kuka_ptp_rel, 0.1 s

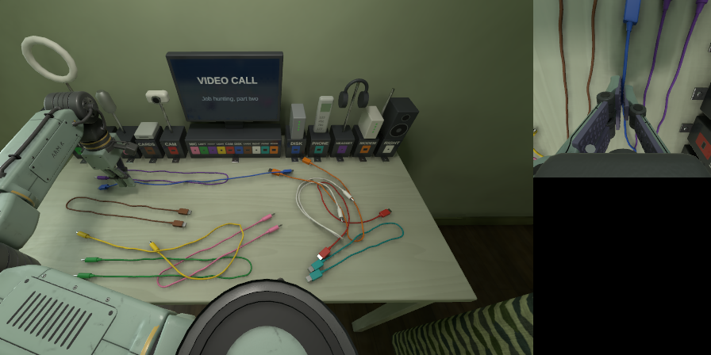R joints -82 93 89 76 -93 -92 -86, 664 418 50, -1 -1 -100, 100 3 -1, 2. Torso joints 609. Base. Head 0 50. Camera 233 0 575, 65 0 -76, 0 -100 0

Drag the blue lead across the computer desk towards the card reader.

PTP_REL {A1 -0.01, A2 -0.50, A3 0.40, A4 0.03, A5 0.38, A6 0.50, A7 -0.01}
GRIP(0.2)
